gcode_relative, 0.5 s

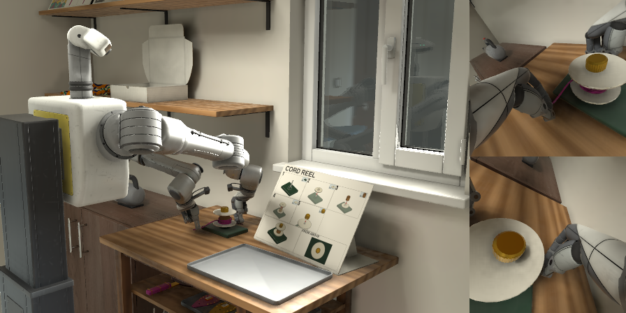R 746 87 12, -5 -7 -100, 41 91 -8, 0, tips 19 45 124, 19 56 125, 7 48 68, -11 47 60. L 576 133 17, 25 -14 -96, -51 -86 0, 0, tips 19 -45 123, 20 -56 124, 7 -49 68, -11 -47 60. Base. Camera -669 -1404 673, 67 72 -19, 73 -68 -1

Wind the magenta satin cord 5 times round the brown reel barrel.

T2 G91 G1 X0.6 Y-1.2 Z-0.2
